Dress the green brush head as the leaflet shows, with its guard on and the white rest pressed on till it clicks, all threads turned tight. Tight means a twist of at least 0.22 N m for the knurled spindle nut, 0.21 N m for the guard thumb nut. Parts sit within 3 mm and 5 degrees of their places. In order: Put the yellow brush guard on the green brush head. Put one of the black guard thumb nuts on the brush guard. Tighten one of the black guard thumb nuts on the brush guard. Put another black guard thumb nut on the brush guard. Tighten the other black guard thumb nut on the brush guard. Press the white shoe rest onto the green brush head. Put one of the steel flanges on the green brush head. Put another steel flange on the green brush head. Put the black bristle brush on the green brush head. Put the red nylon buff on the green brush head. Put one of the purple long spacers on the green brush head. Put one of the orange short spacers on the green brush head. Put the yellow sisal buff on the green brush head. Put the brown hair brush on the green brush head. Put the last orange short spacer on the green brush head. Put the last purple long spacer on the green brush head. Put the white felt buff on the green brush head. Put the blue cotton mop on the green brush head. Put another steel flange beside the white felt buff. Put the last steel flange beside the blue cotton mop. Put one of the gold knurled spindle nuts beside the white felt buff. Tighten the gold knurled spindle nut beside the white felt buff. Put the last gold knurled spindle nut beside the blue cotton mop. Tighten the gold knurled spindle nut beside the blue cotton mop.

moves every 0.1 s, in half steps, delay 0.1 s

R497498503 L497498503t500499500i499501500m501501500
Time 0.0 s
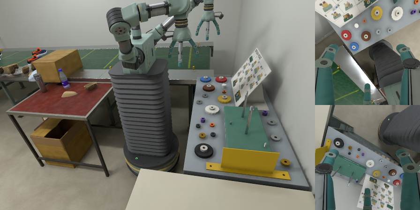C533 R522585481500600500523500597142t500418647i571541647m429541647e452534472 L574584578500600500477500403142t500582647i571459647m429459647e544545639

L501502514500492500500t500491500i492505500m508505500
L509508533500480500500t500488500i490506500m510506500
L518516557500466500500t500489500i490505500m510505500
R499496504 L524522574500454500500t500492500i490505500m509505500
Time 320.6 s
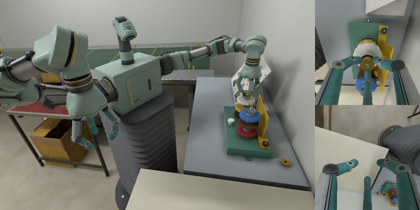C533 R451585345500600500545500589052t500466646i530517646m471517646e387551360 L603632466500600500597500522029t500522646i519488646m480490646e585590531

L497500500500638500500t500484493i485513491m519509490
L499500502500636500500i486516491m521505491
L499498502500636500500i488520491m522501491
L497498503500636500500i490522491m522498492
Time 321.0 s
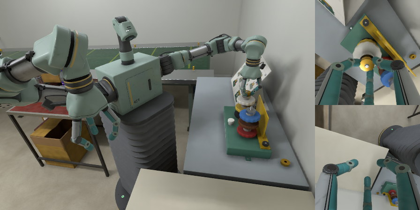C533 R451585344500600500545500589052t500466646i530517646m471517646e387551360 L603633465500600500583500444027t500521646i515482645m479496645e584588532

L497498503500636500500i492525491m523496492
L497498503500638500500i493527491m524494492
L497498503500638500500m525491492
L497498503500636500500
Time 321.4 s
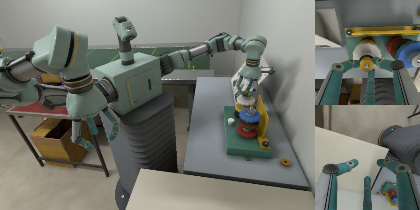C533 R451585344500600500545500589052t500466646i530517646m471517646e387551360 L602633465500600501516501401027t500521646i513480645m479501644e584586532

L505498504498610499500m522487494
L508498499498576499500
L510498498498542499500t499484492m517491494
Lt499484492m515490495
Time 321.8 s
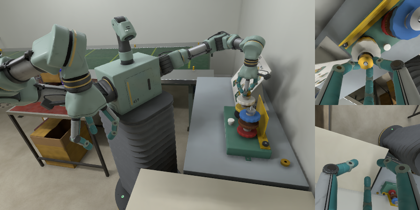C533 R451585345500600500545500589052t500466646i530517646m471517646e387551360 L601633466499600501457500410022t500521646i508478644m486499643e583584533

hold
hold
Lt499485493m516489495
L512496495500506497500t499485493
L512496495498538499500t499485493
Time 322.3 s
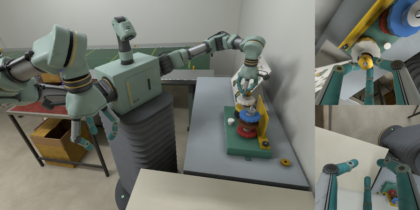C533 R451585345500600500545500589052t500466646i530517646m471517646e388551360 L601633466499600501453500412022t500520645i507478643m485499643e583584533

L512496495497580497500t499485493i501531493m517489495
L512496495497614497500t500488495i496522494m514500494
L512494495497626497500e497480497
L509494492500606497500
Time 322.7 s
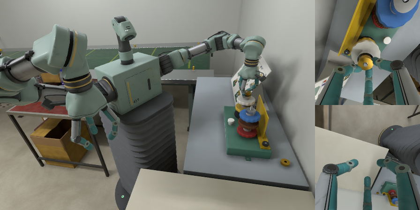C533 R451585345500600500545500589052t500466646i530517646m471517646e388551360 L601633467499600500425499434022t500520646i500478641m485496644e583584533

L508492491498576496500
L506490487498542496500t500485494i506519499m514497496
Lt500487495i509517501m511495498
Lt500489496i512515503m509493499
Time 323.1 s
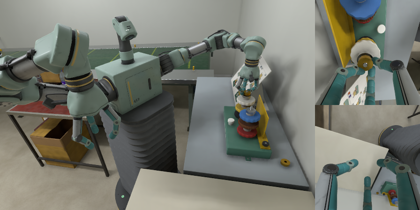C533 R452585345500600500545500589052t500466646i530517646m471517646e388551360 L602634467498600500402499480019t500519646i494481638m487505641e582582533

Lt500492497i515514504m506491500
Lt500494498i517512505m504490502
Lt500495498i513506505m502492502
L503488487500498497500t500498499i504501501m501497500
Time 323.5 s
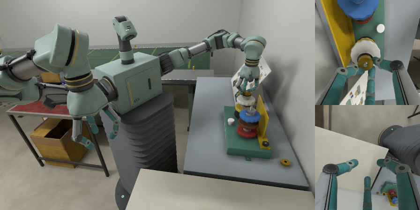C533 R452585345500600500545500589052t500466646i530517646m471517646e388551360 L602634467498600500402499482020t500520647i495481639m486504642e582582533

L503486487500492497500t500500499i499500499m501501498
L502470488500490497500t500501499i500500499m501500498
L505450491498492496500t500498499i500502499
L523432488500486497500t500498499i501501500m504499498
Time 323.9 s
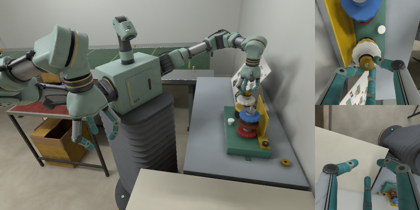C533 R452585345500600500545500589052t500466646i530517646m471517646e387551360 L603633466499600501402499479029t500524647i495478639m480504644e583581532

L550428484500476497500t500502499i506498501m501497499
L576454477500468500500t500513500i522497506m490487503
L593488473500468500500i527500507m488484504
L584522476500474500500i523500505m490485503
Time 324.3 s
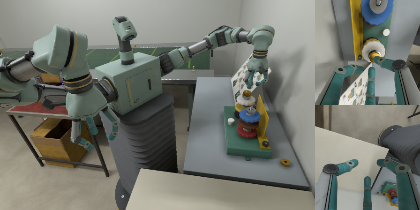C533 R451585344500600500545500589052t500466646i530517646m471517646e387551360 L610622463500600500405500467030t500527646i503478640m480499643e583575527

L561536483500480497500i515502503m495491502
L532530493500488497500i509503502m497495501
Lm499497501
L500502500
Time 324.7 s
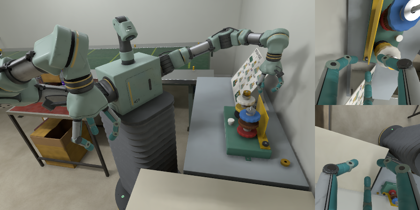C533 R452585344500600500545500589052t500466646i530517646m471517646e387551360 L623627459500600500411500455051t500535647i527481646m470485646e585576519

L497498500i502500500
Li501500500
hold
hold
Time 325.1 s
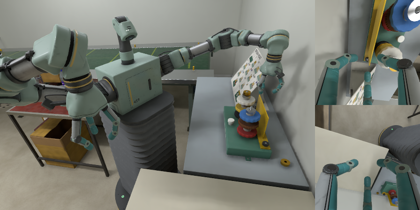C533 R451585345500600500545500589052t500466646i530517646m471517646e387551360 L623627459500600500411500454053t500535647i530482647m470483647e585577518

B500500497
B500500486
B499500470
B498500454
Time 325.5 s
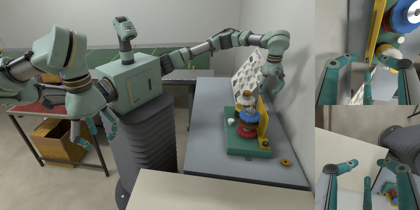C533 R450585345500600500546500589052t500466646i530517646m471517646e385551361 L623628457500600500410500456053t500535646i530482647m470483647e586577516

B498500442
B498500435
B497500434
B497499438
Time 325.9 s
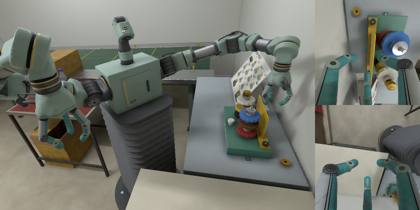C533 R428585347500600500560500580052t500466646i530517646m471517646e367551374 L617627430500600500404500471053t500535646i530482647m470483647e590577495

B498499448
B499500462
B499500480
hold
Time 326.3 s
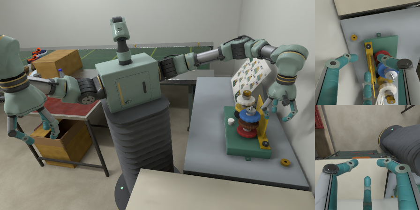C533 R407585353500600500571500570052t500466646i530517646m471517646e352551389 L607627405501600500401501486053t500535646i530482647m470483647e591577474

hold
hold
hold
hold
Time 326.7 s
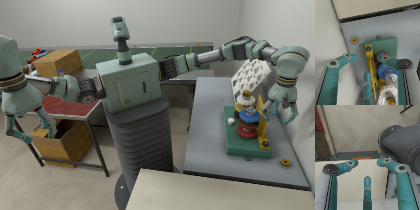C533 R407585354500600500572500569052t500466646i530517646m471517646e351551390 L607628404500600500401500487053t500535646i530482647m470483647e591577472

L505518497500496500500
L515542491500490500500
L527572483500484500500
L533590478500482500500
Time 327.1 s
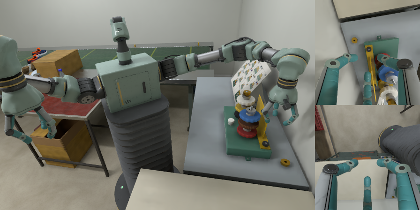C533 R406585354500600500572500569052t500466646i530517646m471517646e351551390 L608631403500600500401500485053t500535646i530482647m470483647e591578472

L539604475500478500500
L540612473498478499500
L541612472498478499500
L540610473498478499500
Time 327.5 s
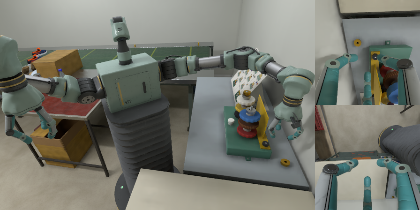C533 R407585353500600500572500569052t500466646i530517646m471517646e351551390 L614648399500600501404500472053t500535646i530482647m470483647e591588465

L539600475498482499500
L533586478498486499500
L524562484498490499500
L516540490
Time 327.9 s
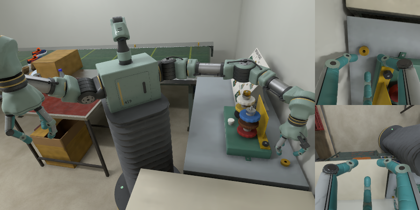C533 R407585353500600500572500569052t500466646i530517646m471517646e351551390 L622667394500600501408500461053t500535646i530482647m470483647e589598456

L508522496498496499500
L504510498
L500504500
hold
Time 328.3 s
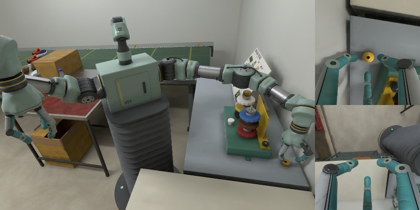C533 R406585353500600500572500569052t500466646i530517646m471517646e351551390 L624673392500600500409500458053t500535646i530482647m470483647e587602452

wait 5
L497496503
hold
hold
L495504503
